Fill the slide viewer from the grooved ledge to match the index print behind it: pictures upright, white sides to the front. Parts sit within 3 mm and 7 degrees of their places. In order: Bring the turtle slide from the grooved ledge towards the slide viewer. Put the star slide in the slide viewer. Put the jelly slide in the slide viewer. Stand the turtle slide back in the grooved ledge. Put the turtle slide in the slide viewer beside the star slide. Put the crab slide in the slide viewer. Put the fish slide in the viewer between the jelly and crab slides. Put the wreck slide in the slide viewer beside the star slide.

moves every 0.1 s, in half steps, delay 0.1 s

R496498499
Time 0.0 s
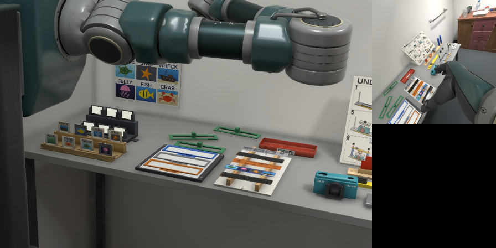C518 R539561563497566575598515491096t515488623i521606624m504606625r487607622l472604602e553538458

Rm500498500
Ri498500500m500481499r500489501l500498501
Ri496500500m500456485r500458494l502476507
Ri495500500m502446462r502437467l506446496
Rm502461457r503451448l507440467
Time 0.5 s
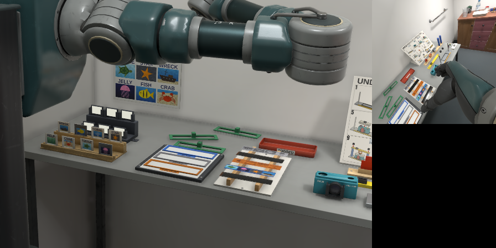C518 R539561563497566575598515491091t515488623i519605624m504582622r487588622l472596606e553538458

Ri498500500m502484471l505464455
Rl501491466
Rm500499494l500501485
Ri500499500m500500495r500501495
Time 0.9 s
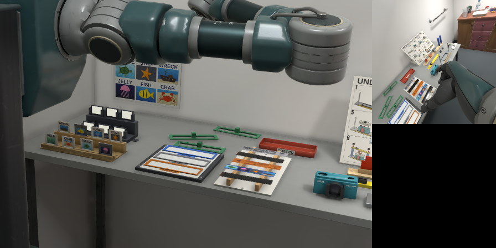C518 R539561563497566575598515491072t515488623i515605624m506543579r490539571l479538565e553538458

Rt500506501i500494501
R494500501t500511501i500489501
Rt500512501i500486501
Rt500513500i500486500
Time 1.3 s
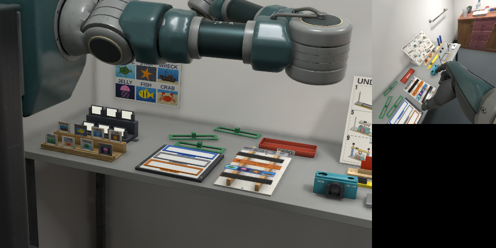C518 R539561563497566575598515491062t515494624i515598625m506543574r490540566l479539560e553538458

R496500499t500512500i500487500
Rt500513500i500487500
Rt500513500i500488500
Rt500511500i500488500
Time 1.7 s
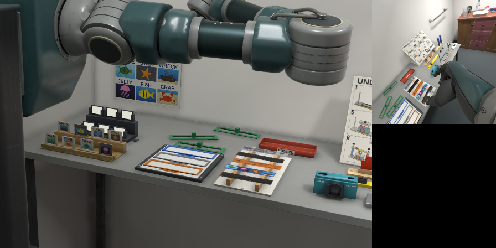C518 R539562563497566575598515491037t515510624i515580625m506543574r490540566l479539560e553538458

Rt500509500i500495500
R493496500t500509500i500496500
Rt500501499i500496499l500501499
Rt501510498i501485497m500500498r500501498l500501498
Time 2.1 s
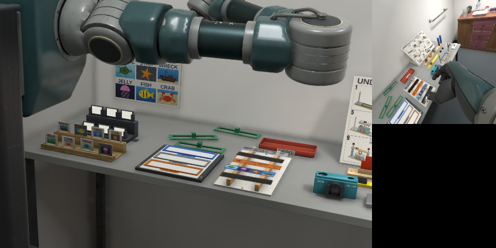C518 R539562563497566575598515491019t515523624i516570625m506543574r490540566l479539560e553538458

Rt500502500i500498500m500500501r500501500l501500500
Rt500509499i500495499m500500499r500500499l500500499
Rt499498501i499506502m500500501r500500501l500500501
R492502501500500503500i499504501
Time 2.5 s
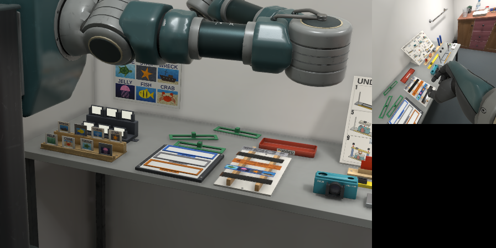C518 R538561563497566575598515491009t516529624i516563624m506543574r490541565l479539559e553539458

R484512505502500511500r500500501
R470526510503498522500
R455540513505498536500
R439550514505500549500
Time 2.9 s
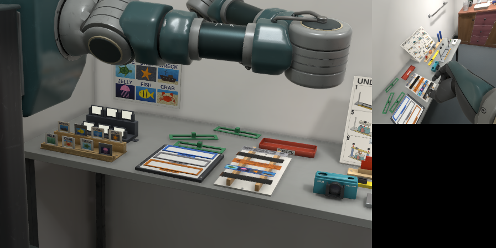C518 R535564564491565576597523491013t515527624i515567625m506543574r490540566l479539560e553540459

R423558512504502564500
R409562511503506578500
R397562507501514591500e497518500
R388556502495522602500
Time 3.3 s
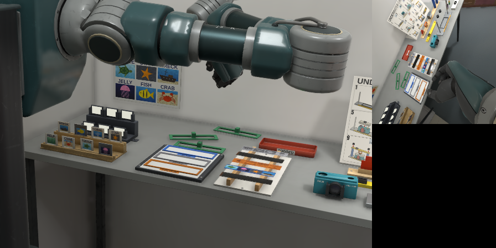C518 R520576567466552578577563491014t515527624i515567625m506543574r490540566l479539560e554543460

R383546499490532613500
R387530497481542624500
R394520497471550631500e494528491
R407508500463558635500e490536490
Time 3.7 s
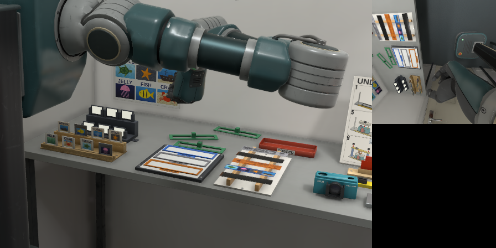C518 R496585567454524585503597474014t515527624i515567625m506543574r490540566l479539560e553550461

R425502503453564638500
R448500508443570640500
R472504514436574640500
R494514518430576638500
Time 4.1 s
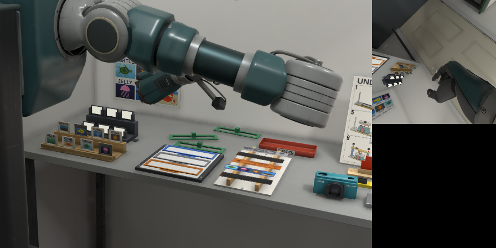C518 R482585568477520595413539471014t515527624i515567625m506543574r490540566l479539560e551558459

R515528517427576636500
R529544512428576631500
R538562503431578624500
R545576494433578615500e472534464
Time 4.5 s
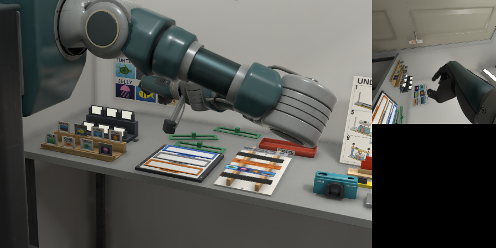C518 R485592571491557582422445530014t515527624i515567625m506543574r490540566l479539560e547564454

R546586482436576604500e475524466
R542592471441572594500e477518467
R536594459445568582500e475516466
R528588453451564571500e480510470
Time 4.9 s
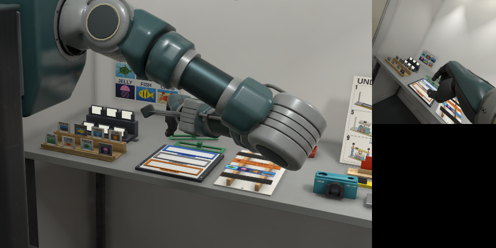C518 R495611566474578557505443582014t515527624i515567625m506543574r490540566l479539560e542570448

R520578450456556557500e484506475
R515566454465548543500e487502480
R510552460472538534500
R505538471480526523500
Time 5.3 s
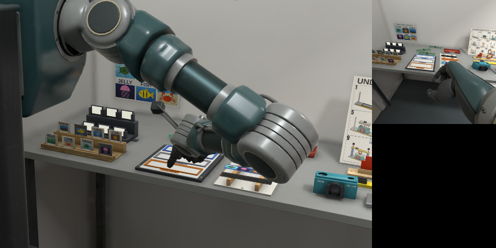C518 R499629556459579545558485580014t515527624i515567625m506543574r490540566l479539560e538573442

R502522481488514513500
R499508492495506504500
hold
hold
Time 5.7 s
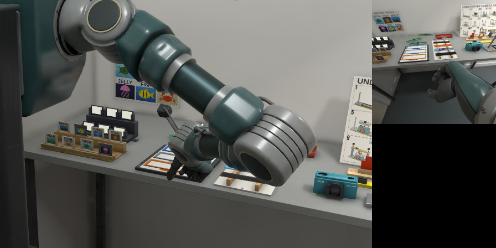C518 R500634551455579543569500573014t515527624i515567625m506543574r490540566l479539560e537573440

hold
B502501502
B509503508
B519507517
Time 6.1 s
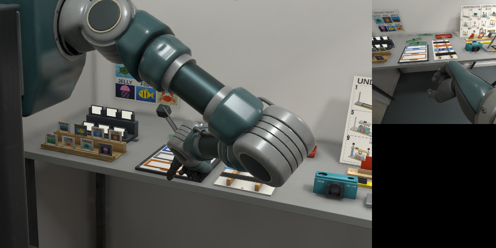C518 R500634552455579542569500573014t515527624i515567625m506543574r490540566l479539560e537573441

B531512526
B540516535
B548519541
B552521546
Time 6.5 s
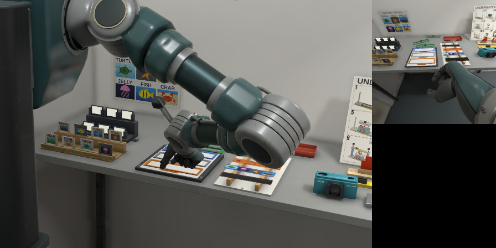C518 R494634572452579539562500578014t515527624i515567625m506543574r490540566l479539560e539573461

B555523549
B556523550
B555522549
B552521545
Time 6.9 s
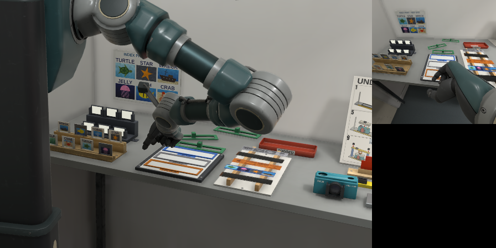C518 R478634606447579531550500586014t515527624i515567625m506543574r490540566l479539560e539573501

B546519541
B539516534
B529511527
B519507517
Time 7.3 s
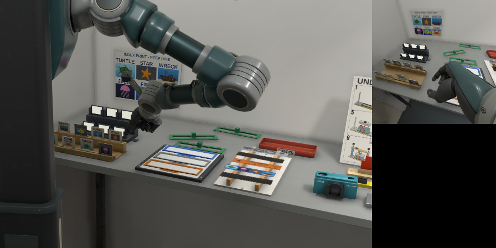C518 R462634632444579525540500592014t515527624i515567625m506543574r490540566l479539560e535573537

B509503508
hold
hold
hold
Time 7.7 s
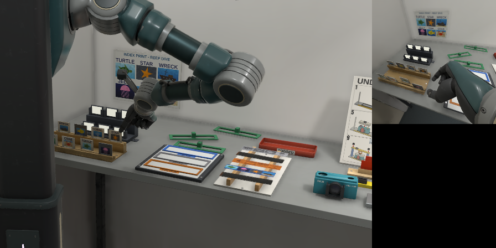C518 R460634636443579523538500593014t515527624i515567625m506543574r490540566l479539560e533573546

hold
hold
hold
hold
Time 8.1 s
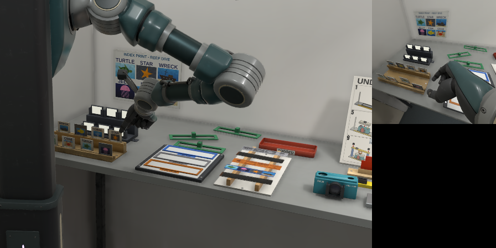C518 R460634636443579523538500593014t515527624i515567625m506543574r490540566l479539560e533573546

hold
R484502508
R468506519500502500500
R449510531498506496500
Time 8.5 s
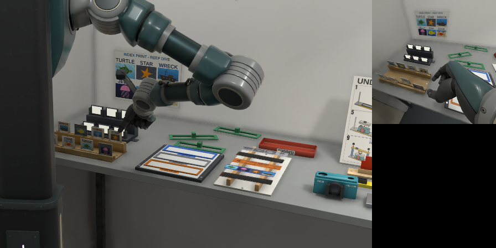C518 R458635637443579524538500593014t515527624i515567625m506543574r490540566l479539560e533574546

R434514540495508494500
R422518546495510494500
R418522548495512494500e414602550
R418528548495512494500
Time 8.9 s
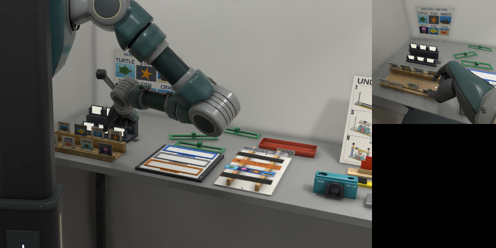C518 R444638646447581524544501590014t515527624i515567625m506543574r490540566l479539560e521594553

R422534546493512492500
R434542538494510495500
R449546527495508496500
R472542514
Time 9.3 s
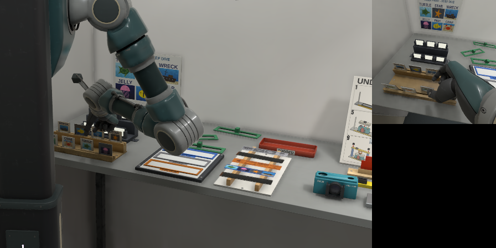C518 R428646656453585524551503586014t515527624i515567625m506543574r490540566l479539560e500611563

R490534503e489506502
R498522499
R500514497
R497506498
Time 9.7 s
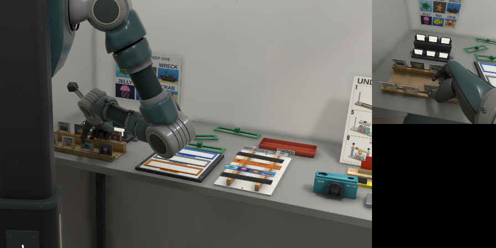C518 R426653657454585525552504586014t515527624i515567625m506543574r490540566l479539560e495614564

R497504498
R498500499
hold
hold
hold
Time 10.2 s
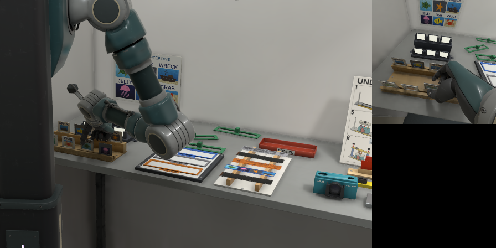C518 R426653657454585525552504586014t515527624i515567625m506543574r490540566l479539560e495614564

hold
R500500497
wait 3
R498500496t500505500i500495500
R498498496501500498500
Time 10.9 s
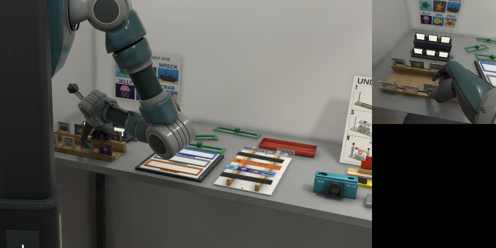C518 R427653657454585525552504586013t515527624i515567625m506543574r490540566l479539560e495614564

R498498496t500505500i500495500
Rt500505500i500495500
Rt500504500i500495500
Rt500504500i501495500
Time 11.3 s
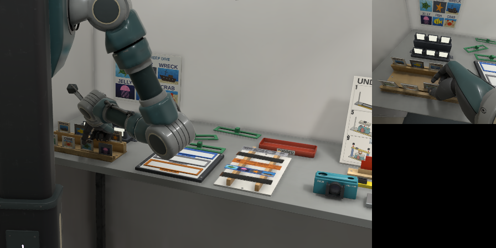C518 R426653656454585525552503586003t515533624i516560626m506543574r490540566l479539560e495614564

Rt500505500i501495500
Rt500505500i501495500
Rt500505500i500495500
hold
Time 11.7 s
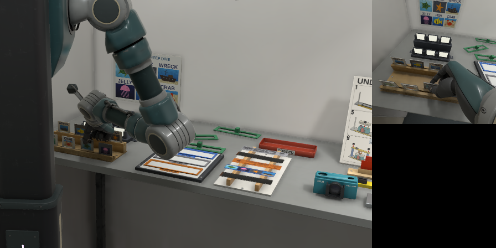C518 R426653656454585525552503586000t515538625i517554626m506543574r490540566l479539560e495614564

Rt501504498i501495498r500500499l500500499
Rt501508496i502491496m500500497r500500497l500500498
Rt501512495i502488495l501500497
Ri502489496m500500497r500500497
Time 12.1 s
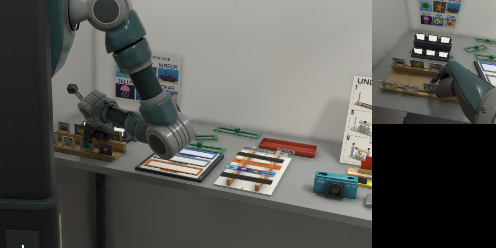C518 R427653656454585525552503586000t515539624i517553625m506543572r490540564l478539558e495614564

R498498499m500500497r500500497l501501497
R498494499m500500497r500500497
R498480499m500500497r500500497l500500498
R498464499m500500497r500500497l500500498
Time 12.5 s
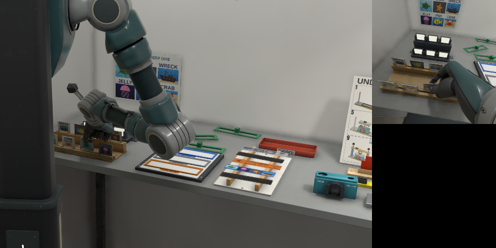C518 R427653656454585525552503586000t515540624i518552626m506543569r490540561l479540555e495614564

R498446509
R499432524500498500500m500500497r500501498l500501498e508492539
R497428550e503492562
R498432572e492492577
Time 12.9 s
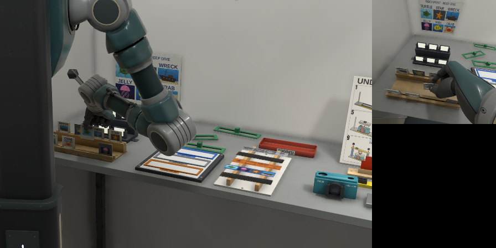C518 R427641660454585525551503586000t515540624i518552626m506543565r491541558l479541553e496613568

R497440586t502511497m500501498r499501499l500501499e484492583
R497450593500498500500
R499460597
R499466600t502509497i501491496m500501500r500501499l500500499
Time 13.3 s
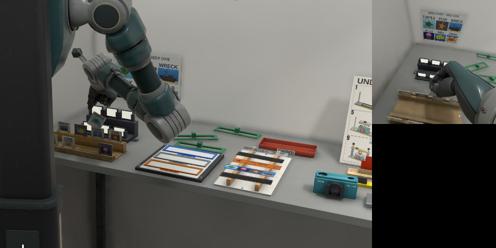C518 R426629679453585524550503587000t514542624i518550625m506544563r490542557l478542552e493611585

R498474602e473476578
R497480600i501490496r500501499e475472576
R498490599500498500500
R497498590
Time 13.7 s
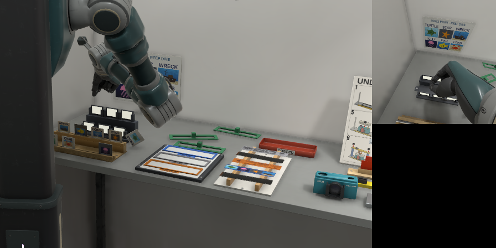C518 R426624701453585523550503587000t514542624i518551625m506545563r490543556l478542551e487607602

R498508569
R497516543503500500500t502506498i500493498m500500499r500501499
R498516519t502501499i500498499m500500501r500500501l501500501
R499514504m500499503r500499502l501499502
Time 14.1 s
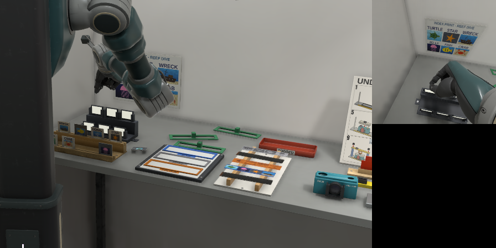C518 R425627714453585523548503587000t513541624i517551625m506545563r490543555l478542551e481602611

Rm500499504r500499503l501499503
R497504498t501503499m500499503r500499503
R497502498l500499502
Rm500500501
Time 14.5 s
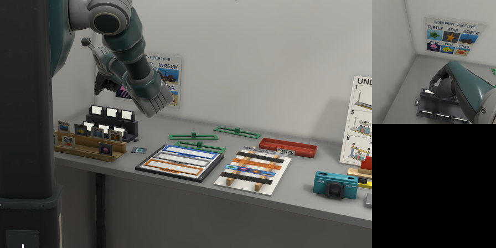C518 R426628715453585523549503587000t514540623i517552625m506544567r490542559l479541554e480603611

Rm500500501r500500501
hold
R499498494
R505500481t501499500i499501500m500500502r500499501l501500501
R513502462t501494501i499508501m500500504r500500502l500500502
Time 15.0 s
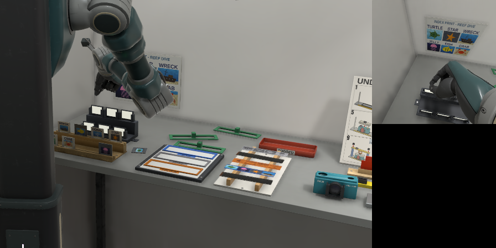C518 R426628714453585523549503587000t514540623i517552625m506544568r490542560l478540555e480603611

R525506441500500503500t501490501i498511501m500500506r500501503
R534510423502500504500i499510500m500499504r500501503l500500502e556516437
R538514411501500506500m500500502r500500502
R537516405501500506500i499502500l500500502
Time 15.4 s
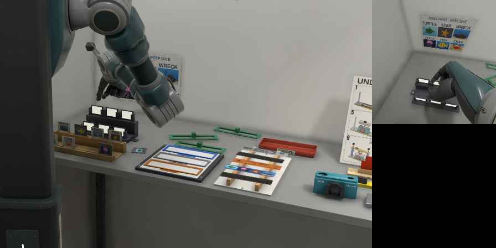C518 R432630701451584524549503587007t515531624i516562625m506543574r490542564l478540557e488606601

R537518405501500506500r500499501
R539520406502500507500
R539524406502500507500r500499501l501500501e561488406
R537530408502498504500r500499501
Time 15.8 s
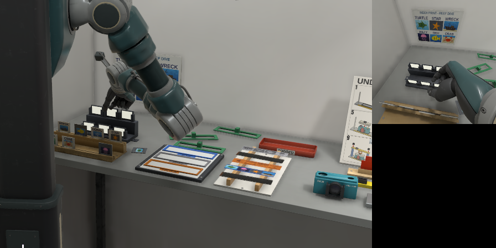C518 R441634681447581526549504587009t515530624i515564626m506544574r490541565l478540559e500608582

R535538418502498504500l501499501
R528544431
R517544455500500503500t500501500
R506538479
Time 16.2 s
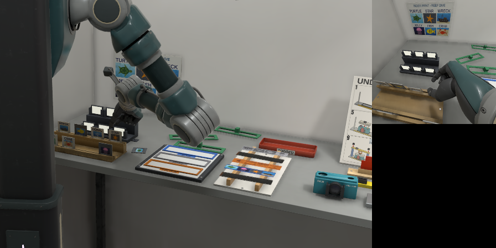C518 R448642665445579526549505587009t515530624i515564626m506544574r490540566l479539560e510605564

R499528494
R498516499
R498506499
R500502497
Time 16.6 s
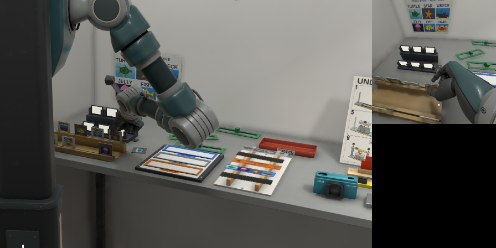C518 R448647664445579526549505587008t515531624i515564626m506544574r490540566l479539560e509605560

hold
R498500499
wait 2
R498500499501500498500t500503500i500497500
R499502502t500505500i500495500
Rt500505500i501495500
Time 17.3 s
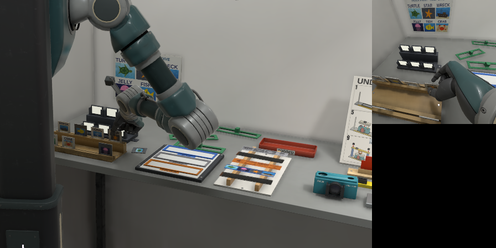C518 R448648664445579527549505587007t515532624i515563626m506544574r490540566l479539560e509605560

R498500499t500505500i501494500
Rt500504500i501495500
Rt500504500i500494500
Rt500505500i500495500
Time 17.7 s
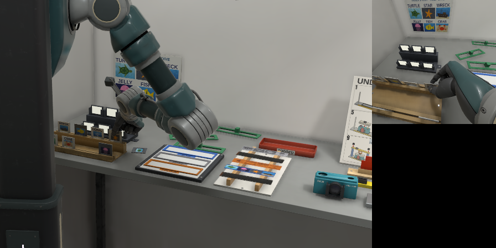C518 R448648664445579527549504587000t515538624i516556626m506544574r490540566l479539560e509605560

Rt500502499
Rt500505498i501493497m500500499r500500499l500500499
Rt501510496i502490496m500500497r500500497l500500497
R498498499t502514495i502491496
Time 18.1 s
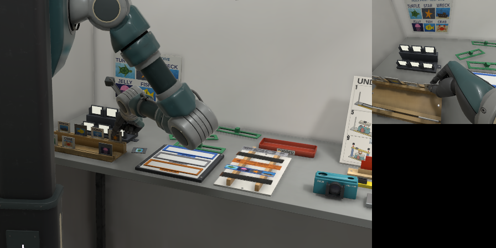C518 R449648664445579527549504587000t515538625i516552626m506544574r490540566l479539560e509605560

R498494499i501493497m500500497r500500497l501500497
R498484499t502513496m500500497r500500497l501501497
R497476498i501493497m500500497
R497482498m500500497r500500497l500500498
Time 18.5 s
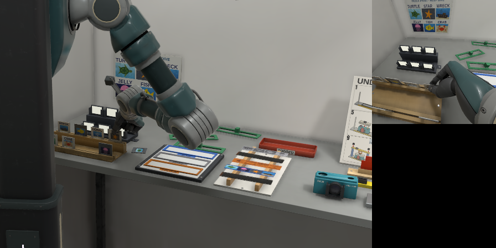C518 R449647664445579527549504587000t515538625i517550625m506544570r491540562l479539556e509605560

Rt502513495i501494497m500500497l500500498
Ri501494497m500500497r500501497l500500498
R498500499
R498498499i501494497m500501497r499501498l500501499
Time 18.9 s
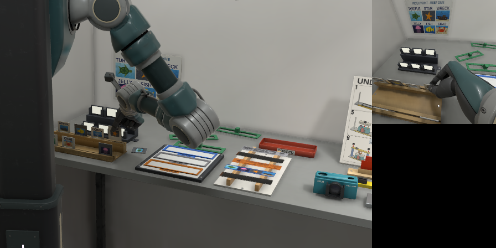C518 R448645664445579527549504587000t515538624i517550625m506544565r491540558l479540553e510605561

R499484502
R498466506
R495450524i501494497r500502499l500501499e510492533
R489442544e503494555
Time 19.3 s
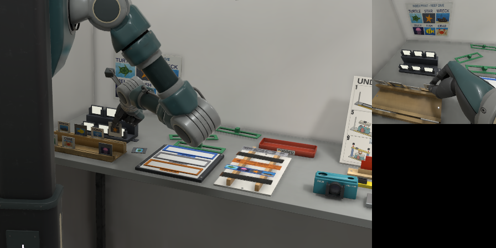C518 R448640666445579527549504587000t515538624i517550625m506545563r490541557l479541552e510604562

R486444565e491500571
R483452578e481502578
R483462585500502500500e473502582
R482470587e467500583
